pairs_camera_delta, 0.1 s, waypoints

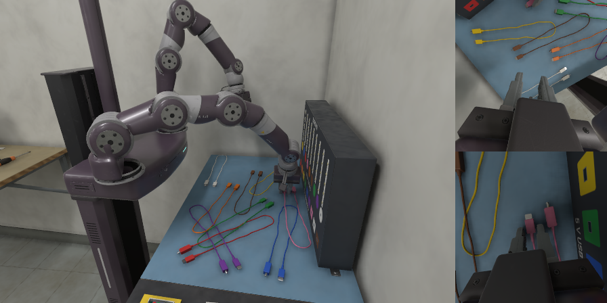R 229 154 999, 9 70 71, 99 4 -17, 23. L 63 -127 1063, 18 96 21, -79 27 -55, 30. Base. Camera 562, -3 -92 -40

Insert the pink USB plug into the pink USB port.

R: position x=+0 y=-2 z=+2 rotation rx=-0.3 ry=+0.7 rz=-0.2 | L: position x=+1 y=+0 z=+1 | base forward=-1 left=+0 turn_left=+0.0
